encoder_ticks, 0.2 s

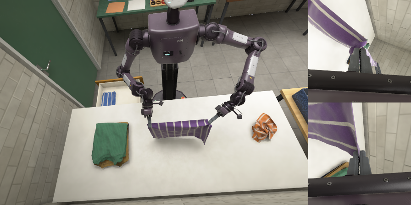R joints 4 33 -16 124 -24 -67 -32, 549 -190 1107, 77 0 -63, 63 0 77, 2. L joints 44 72 -61 103 -28 18 158, 551 197 1103, 45 -74 -50, 39 -34 86, 2. Torso joints 885. Base. Camera 845 -99 2014, -45 -6 -89, 5 100 -9
2088,2423,1871,3459,1772,1285,1683,2,2553,2870,1360,3222,1730,2258,3840,2,885,0,0,2048

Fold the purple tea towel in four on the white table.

2068,2448,1871,3497,1790,1283,1690,0,2512,2897,1381,3236,1778,2312,3929,1,885,0,0,2048
